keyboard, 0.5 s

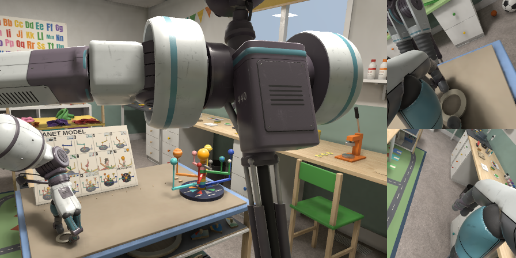R 279 184 1579, 0 100 1, -29 -1 96, 119, tips 21 -14 152, 30 130 154, 6 130 155. L -386 526 796, 1 100 -1, -79 1 62, 30, tips 24 -24 135, 24 -93 136, 8 -54 93. Camera 536, 1 20 98, 100 -3 0

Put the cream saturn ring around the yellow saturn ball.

L> d1 r13 x4 thumb 0 -1 -1 index 0 1 0 middle 0 0 -6
